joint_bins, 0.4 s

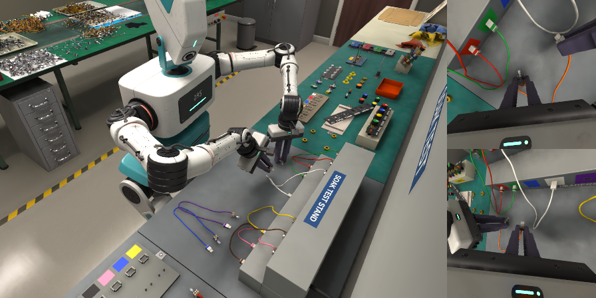R joints 106 30 -111 121 76 -40 108, 415 46 66, 24 54 -81, -9 -81 -57, 11. L joints 99 41 -104 110 93 -80 22, 427 165 17, 0 0 -100, -71 -70 0, 20. Torso joints 270. Base. Camera 645 -728 820, -36 67 -65, 87 49 2

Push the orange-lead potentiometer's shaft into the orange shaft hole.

128 128 128 128 128 128 128 0 136 130 135 131 137 119 129 32 128 128 128 128
